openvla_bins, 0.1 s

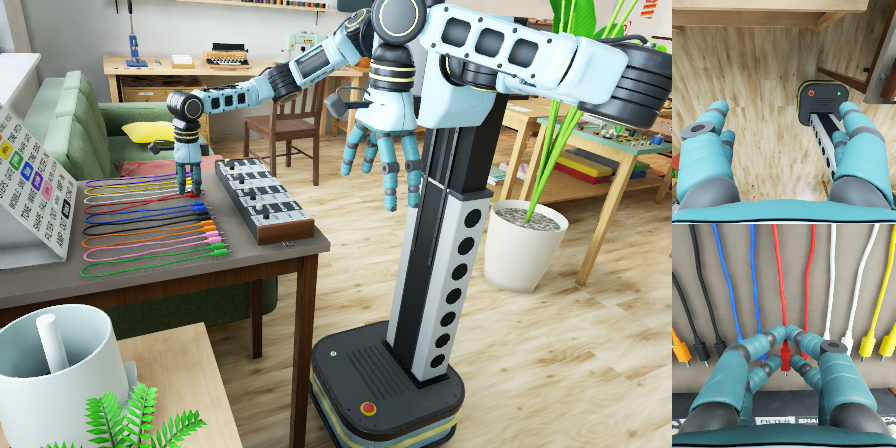R -392 -94 1177, -11 89 44, -40 -45 80, 0, tips 18 -4 131, 19 6 132, -19 13 131, -19 -9 131. L 61 -61 641, -8 89 46, -43 -44 79, 112, tips 19 66 131, 19 -66 131, -19 -66 131, -19 66 131. Base. Camera 525, 8 -89 -46

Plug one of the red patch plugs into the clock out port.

127 133 130 129 129 127 0 128 128 128 128 128 128 128 128 128 128 128 128 128 128 128 128 128 128 255 128 128 128 128 128 128 128 128 128 128 128 128 128 128 128
